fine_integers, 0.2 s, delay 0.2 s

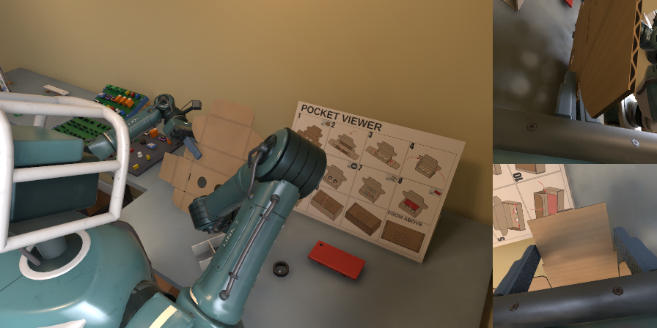R 468 -47 89, 82 0 -57, -57 0 -82, 91. L 515 184 142, -29 -87 -39, -81 1 58, 2. Base. Camera -78 -476 744, 62 51 -60, 59 -80 -7
46786,-4714,8922,-16422,16407,-8593,9128,51454,18448,14213,16350,-11301,3667,162,0,0,0

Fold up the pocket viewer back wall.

46785,-4724,8926,-16431,16400,-8596,8117,51470,18430,14217,16344,-11302,3671,276,-7,0,0
